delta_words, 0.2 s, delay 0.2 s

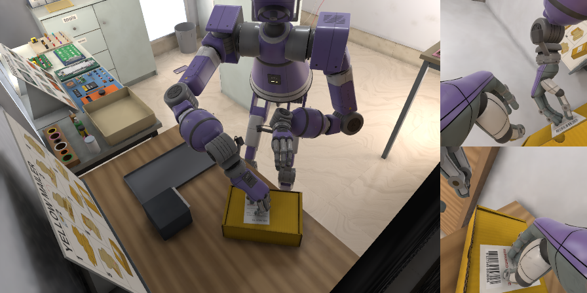R 51 794 527, 2 100 -2, 78 -3 -62, 20, tips 15 30 125, 21 64 125, 4 64 125, -13 65 122. L 129 743 633, -9 47 -88, 5 88 47, 27, tips 15 -26 124, 21 -68 125, 4 -68 125, -13 -68 121. Base. Camera 883, -6 71 70, 100 8 0

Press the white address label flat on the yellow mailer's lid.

R up 4 away 2 tipaway 0 open 1t500500500i500500500m500500500r500501500 L near 1 tipaway 0 open 1t500500500i500500500m500500500r500500500 B500500500
